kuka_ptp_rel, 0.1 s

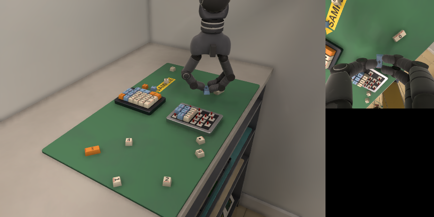R joints 112 34 -126 107 -63 11 -82, 749 -207 58, 0 0 -100, -49 -87 0, 9, tips 0 -17 159, 15 14 160, -15 14 160. Torso joints 695. Base. Camera 194 257 458, 73 -41 -55, -49 -87 -1

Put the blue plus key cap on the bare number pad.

PTP_REL {A1 0.53, A2 -0.81, A3 -0.48, A4 1.20, A5 0.49, A6 -0.34, A7 -8.08}
GRIP(0.0)
